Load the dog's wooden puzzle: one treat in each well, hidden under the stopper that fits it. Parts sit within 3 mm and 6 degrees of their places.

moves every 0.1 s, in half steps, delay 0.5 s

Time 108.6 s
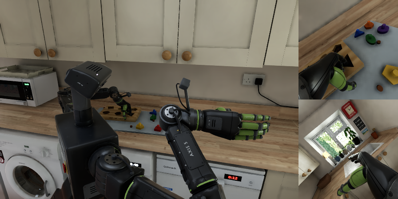C520 R573555385584513552553486417096t515488623i521606624m504606625r487607622l472604602e539598324 L462648578515597481464487408041t515492624i515416625m507457574r490460566l479461559e376595533

hold
L500502500i501498500
hold
hold
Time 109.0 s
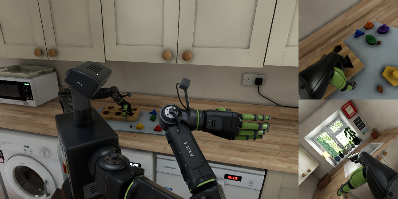C520 R573555385584513552553486417096t515488623i521606624m504606625r487607622l472604602e539598324 L463648578515597481464487408041t515492624i515416625m507457574r490460566l479461559e377596533

Li500501500
hold
Li499502500
Li499502500
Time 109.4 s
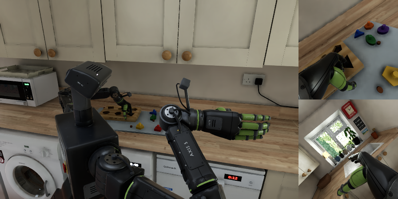C520 R573555385584513552553486417096t515488623i521606624m504606625r487607622l472604602e539598324 L463648578515597481464487408042t515492624i515414625m507457574r490460566l479461559e377596533

Li499503500
Li500503500
hold
hold
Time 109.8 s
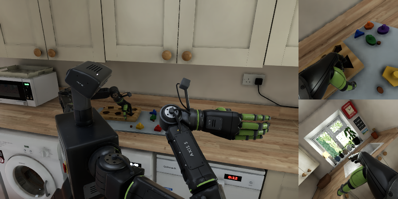C520 R573555385584513552553486417096t515488623i521606624m504606625r487607622l472604602e539598324 L463648578515597481464487408043t515492624i516412625m507457574r490460566l479461559e377596533

hold
hold
L500488498i500499501
L500476498i500498501
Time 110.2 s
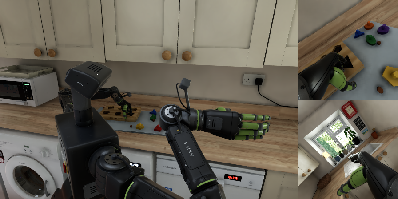C520 R573555385584513552553486417096t515488623i521606624m504606625r487607622l472604602e539598324 L463648578515597481464487408042t515492624i515415625m507457574r490460566l479461559e377596533

L500464500i500499500
L500462500
L500472498
hold
